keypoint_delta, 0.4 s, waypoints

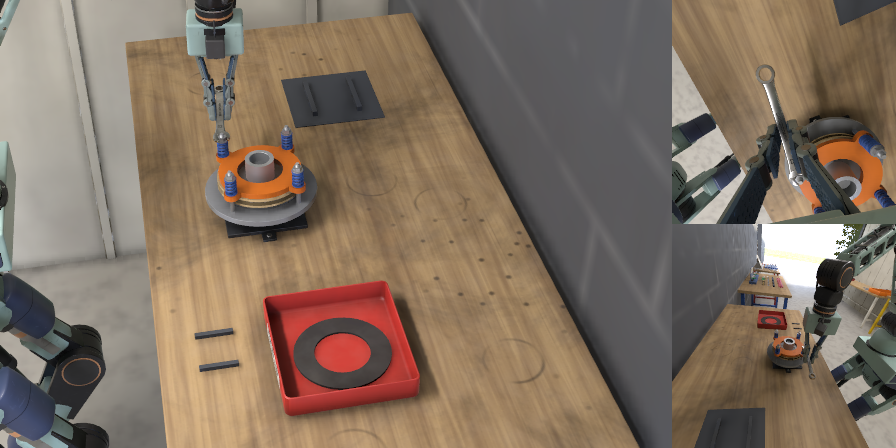R -216 1094 1685, -2 100 -1, 100 2 8, 12. Base. Camera 1231, 0 63 78, 100 1 0

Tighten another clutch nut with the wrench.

R516501498517501504492499496 B500500500
